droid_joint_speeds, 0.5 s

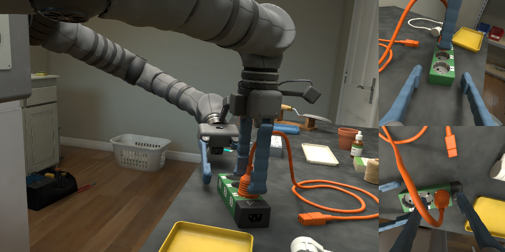R joints 91 -2 -98 59 -115 100 -170, 594 78 75, 0 1 -100, 35 -94 -1, 64. L joints 47 61 -68 96 -55 42 -91, 554 181 34, 31 -86 -41, -94 -34 1, 86. Camera 578 -484 284, -17 96 -21, 98 19 6

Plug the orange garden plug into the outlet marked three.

[0.45, -0.05, -0.36, -0.03, 0.63, -0.09, -0.07, 0.48, 0.07, 0.31, 0.12, 0.14, 0.08, 0.24, -0.02, 0.31]
